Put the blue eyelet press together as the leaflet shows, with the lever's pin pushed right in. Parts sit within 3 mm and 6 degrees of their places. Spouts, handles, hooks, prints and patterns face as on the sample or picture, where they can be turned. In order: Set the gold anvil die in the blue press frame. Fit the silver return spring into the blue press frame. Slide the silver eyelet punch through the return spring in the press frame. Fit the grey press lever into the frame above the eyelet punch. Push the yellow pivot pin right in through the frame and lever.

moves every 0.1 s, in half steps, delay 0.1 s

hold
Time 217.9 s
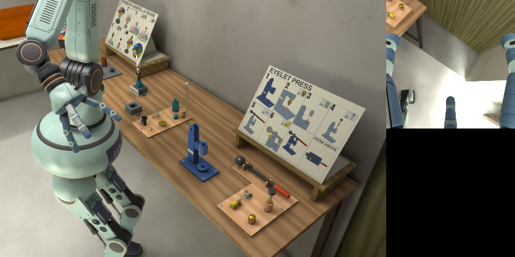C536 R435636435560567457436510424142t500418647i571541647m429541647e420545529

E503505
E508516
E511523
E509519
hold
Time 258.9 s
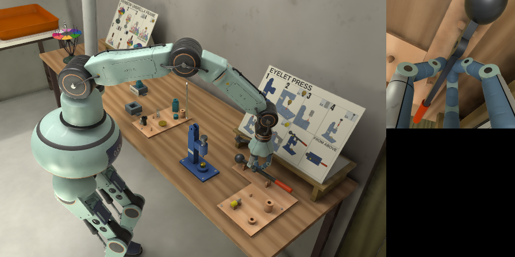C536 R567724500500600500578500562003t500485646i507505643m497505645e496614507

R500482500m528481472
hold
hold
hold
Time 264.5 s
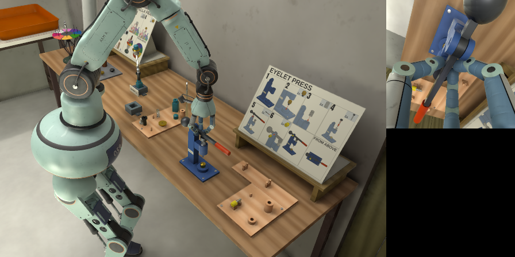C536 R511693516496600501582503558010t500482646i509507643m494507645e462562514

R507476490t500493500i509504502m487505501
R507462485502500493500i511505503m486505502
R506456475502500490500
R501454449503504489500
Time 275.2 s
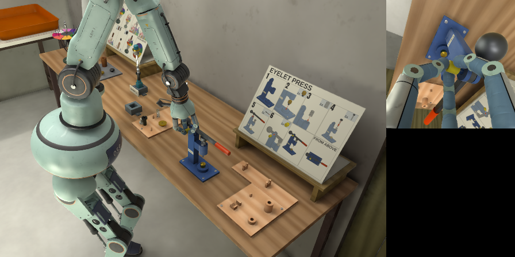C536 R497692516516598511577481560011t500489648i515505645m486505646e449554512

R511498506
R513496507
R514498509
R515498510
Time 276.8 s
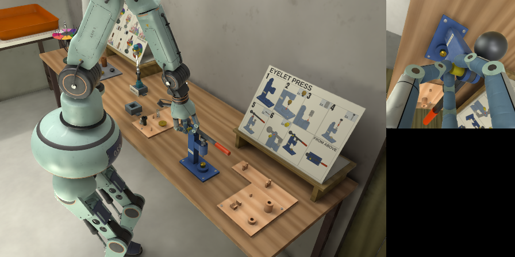C536 R498693517516598511577480560011t500492646i516505646m485506647e449554512

Rt500488500i507506500m493506499
Rt500491500i503505501m496504500
Ri499502500m499502500
hold
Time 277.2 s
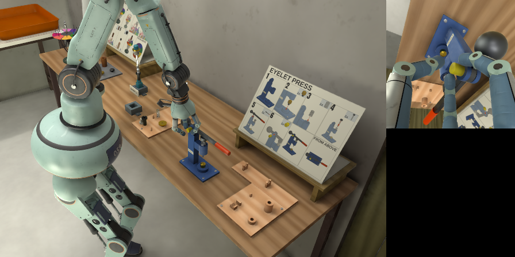C536 R497692516516598511577480560029t500480647i522510646m480511646e449554512

Ri498500500
hold
hold
R496490490
R489478477501500501500t500494500i505503500m495503500
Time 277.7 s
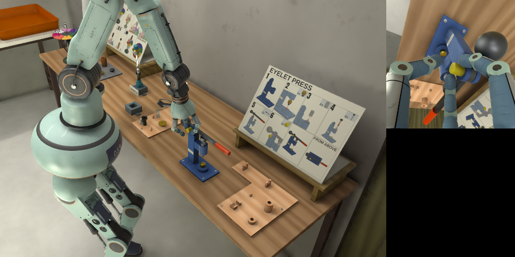C536 R497692516516598511577480560028t500478647i519511646m480511646e449554512

R482464464t500489500i509506500m491506500
R479456453
R478454452
R478456454
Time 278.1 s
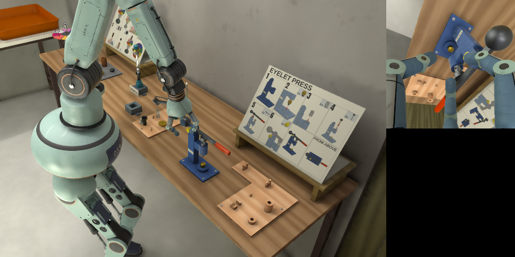C536 R494684508516598512577480560047t500468647i527516646m473516646e441550510

R484466466i501500500
R489478477
R496490487
hold
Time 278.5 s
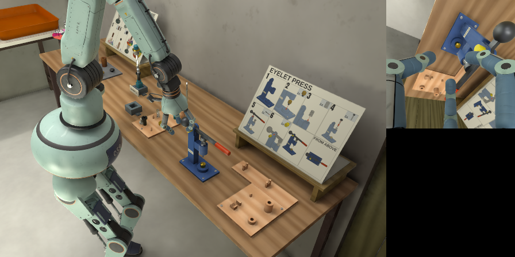C536 R490678501516598512577480560049t500467647i528516646m471517646e432547509

R500500500499500499500
hold
hold
hold
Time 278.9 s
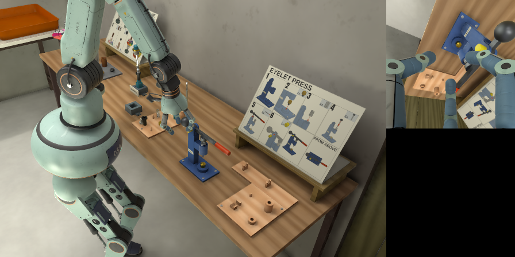C536 R490678501516598511577480560049t500467647i528516646m471517646e431547510

hold
hold
hold
hold
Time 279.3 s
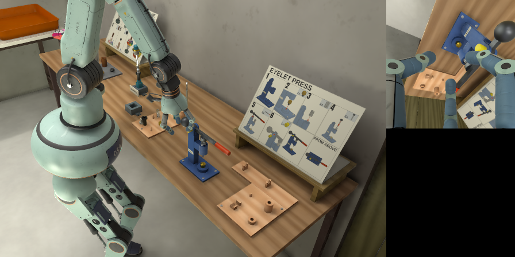C536 R490678501516598511577480560049t500467647i528516646m471517646e431547510

hold
hold
hold
hold
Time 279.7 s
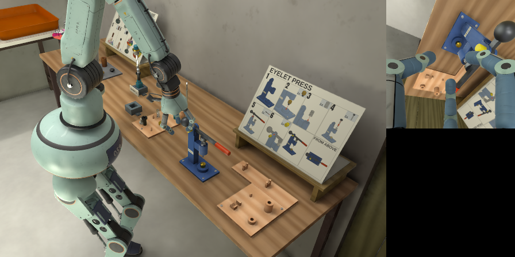C536 R490678501516598511577480560049t500467647i528516646m471517646e431547510

done
